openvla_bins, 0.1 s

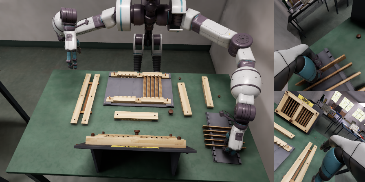R -375 -202 1188, 0 65 76, -3 76 -65, 119, tips 21 -14 152, 30 130 154, 6 130 155. L 506 313 1081, 2 50 87, 10 -86 50, 0, tips 21 -48 153, 34 -69 155, 8 -69 154. Base. Camera 1055, 0 -65 -76

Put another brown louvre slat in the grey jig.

128 128 128 128 128 128 255 128 128 128 128 128 128 128 128 128 128 123 122 128 128 128 0 128 128 128 128 128 128 128 128 128 128 128 128
